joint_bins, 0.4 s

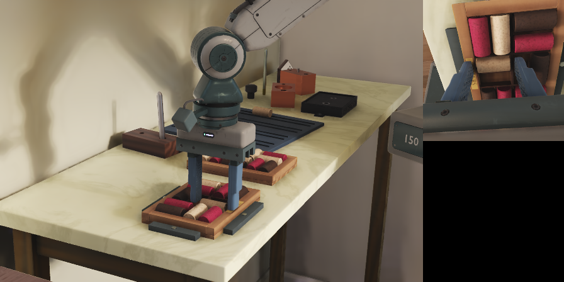R joints -14 54 -29 80 30 53 -52, 665 -45 853, 0 0 -100, 47 -88 0, 53. Torso joints 512. Base. Camera 1238 738 1248, -56 -77 -30, -81 58 2

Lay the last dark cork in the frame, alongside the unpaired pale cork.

127 123 127 128 126 132 129 134 128 128 128 128
